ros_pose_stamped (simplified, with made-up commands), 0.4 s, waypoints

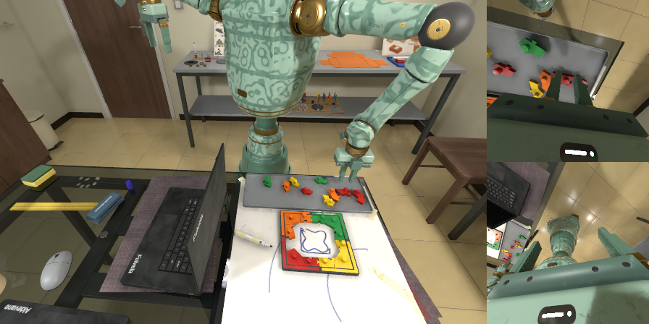R 386 -143 1207, 0 0 -100, 0 -100 0, 110. L 62 469 807, 1 0 -100, -69 72 0, 24. Base. Camera 733 708 1390, -49 -60 -63, -76 65 -3
right_pose: {position: {x: 0.3862, y: -0.1435, z: 1.2070}, orientation: {x: 1.000, y: 0.000, z: 0.000, w: 0.000}}
right_gripper: {position: 0.1100}
left_pose: {position: {x: 0.0621, y: 0.4693, z: 0.8067}, orientation: {x: -0.371, y: 0.928, z: 0.001, w: 0.003}}
left_gripper: {position: 0.0238}
base: {forward: 0.0000, left: 0.0000, turn_left: 0.000}

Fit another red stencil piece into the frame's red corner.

right_pose: {position: {x: 0.3861, y: -0.1437, z: 1.2071}, orientation: {x: 1.000, y: 0.000, z: 0.000, w: 0.000}}
left_pose: {position: {x: 0.0750, y: 0.4821, z: 0.7901}, orientation: {x: -0.373, y: 0.928, z: 0.002, w: 0.003}}
base: {forward: 0.0001, left: 0.0000, turn_left: 0.000}
